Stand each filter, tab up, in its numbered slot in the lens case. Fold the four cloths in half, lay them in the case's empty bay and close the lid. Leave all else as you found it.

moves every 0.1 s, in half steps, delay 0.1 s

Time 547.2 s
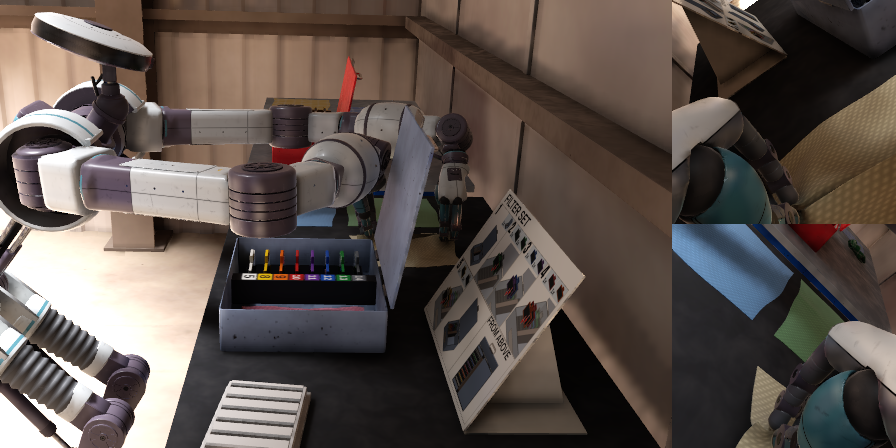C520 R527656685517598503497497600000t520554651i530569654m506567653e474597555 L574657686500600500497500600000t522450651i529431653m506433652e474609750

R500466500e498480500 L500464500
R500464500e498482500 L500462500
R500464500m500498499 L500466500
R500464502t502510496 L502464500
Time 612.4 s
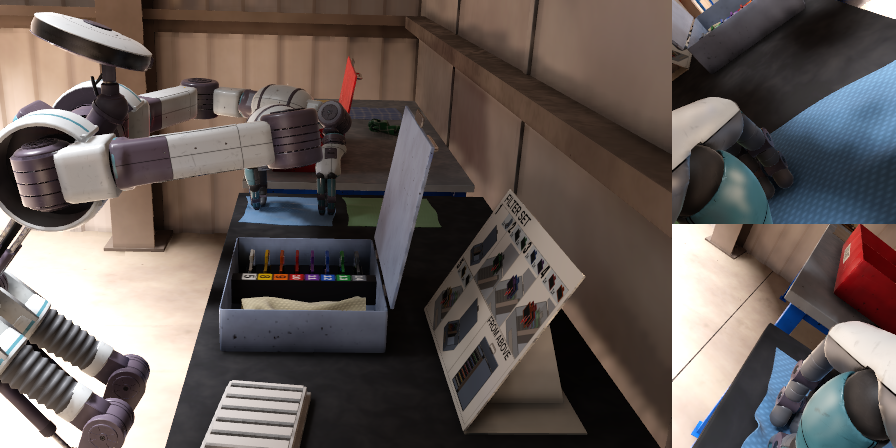C520 R452665756501600501497499600007t522546652i530573654m506574654e482587621 L499665754500600500496500600045t521475653i530410655m505409654e401607824

hold
Rt500498501i500501501 Lm501500500
hold
hold
Lt500499500m500501500
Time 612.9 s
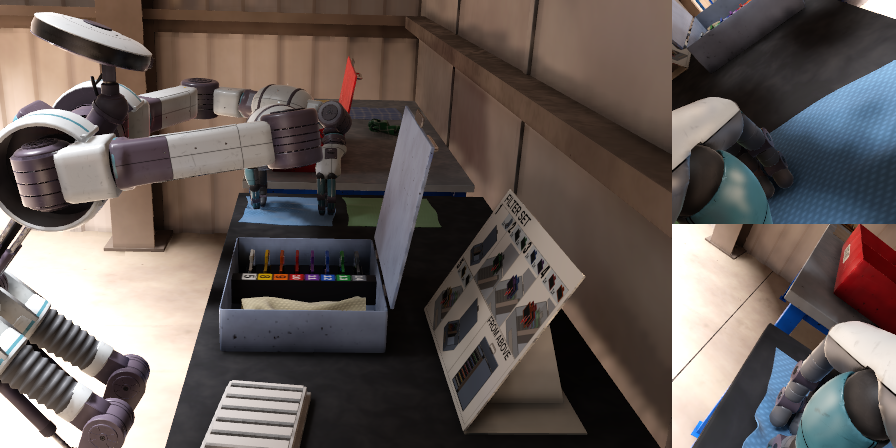C520 R452665756501600501497499600008t521544653i530573654m506573654e482587621 L499665754500600500496500600045t522474653i530410655m506409654e401607824

Rm500499500
hold
hold
Lm500501501
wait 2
Lm500501500
R500492500
R500484498500500502500
R500478496t500499500
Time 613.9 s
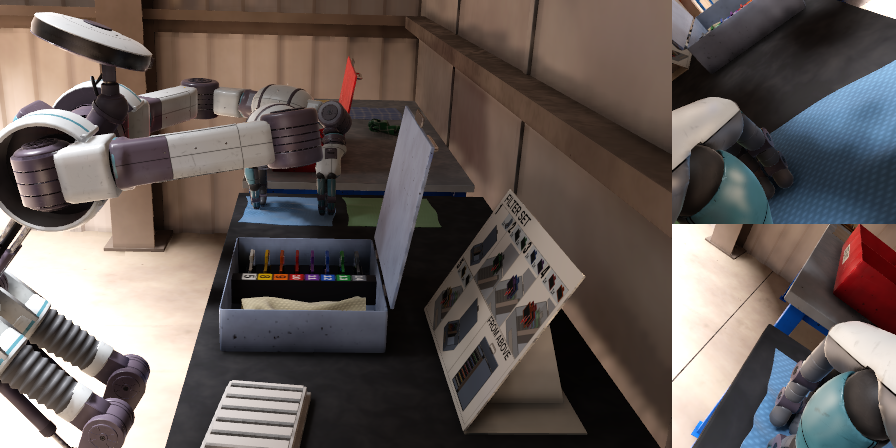C520 R452663756500600501497499600009t521544653i530573655m506573654e482587621 L499665754500600500496500600044t522474653i530410655m506410655e401607824

R501480494t500497500i500501500m500502500
R501486494t500494500i500505500m500506500 Lt500501500
R500492496t500491500i500508500m500509500
Rt500490500i500510500m500510500
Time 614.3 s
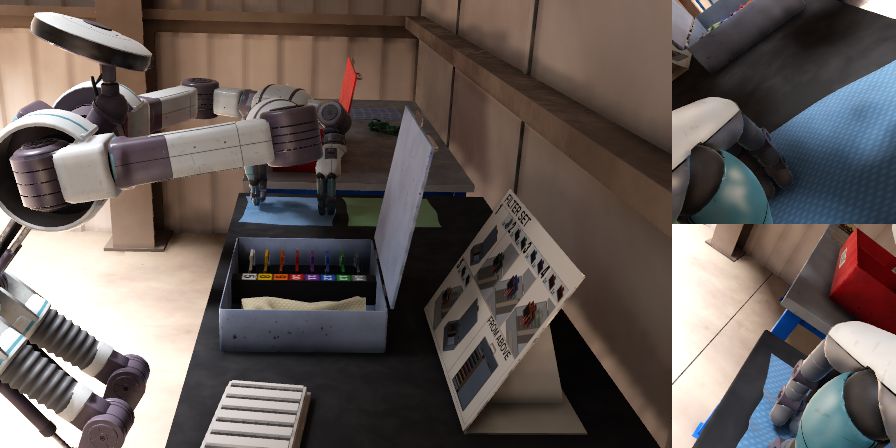C520 R452660755500600501497499600020t521538653i530578654m506579654e482585619 L499665754500600500496500600044t522474653i530410655m506410655e401607824

Rt500489500i500511500m500510500
Rt500489500i500511500m500511500
Rt500489500i500511500m500511500
Rt500491500i500509500m500509500
